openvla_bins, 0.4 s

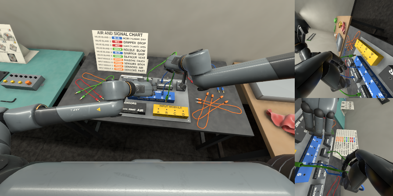R 139 -139 604, 32 11 94, -78 -53 33, 0, tips 16 36 107, 25 53 108, 6 45 64, -14 43 56. L -6 -37 609, 7 -13 99, -100 0 7, 29, tips 16 -24 123, 26 -69 125, 6 -70 124, -15 -71 121. Base. Head 0 57. Camera 716, 0 -54 -84

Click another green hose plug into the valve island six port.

146 154 127 133 113 96 0 128 128 128 128 128 128 128 128 128 128 128 128 128 128 128 128 128 128 77 128 128 128 128 128 128 128 128 128 128 128 128 128 128 128 128 128
